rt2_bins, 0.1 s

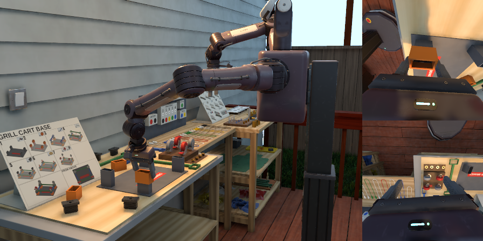R 428 -363 349, 0 0 -100, 0 100 0, 110. L 541 250 88, -4 -34 -94, 99 -11 -1, 62. Base. Camera -83 1566 564, 33 -93 -18, -94 -34 0

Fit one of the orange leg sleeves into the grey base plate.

0 128 128 128 128 128 128 0 128 128 118 128 128 128 125 128 128 128
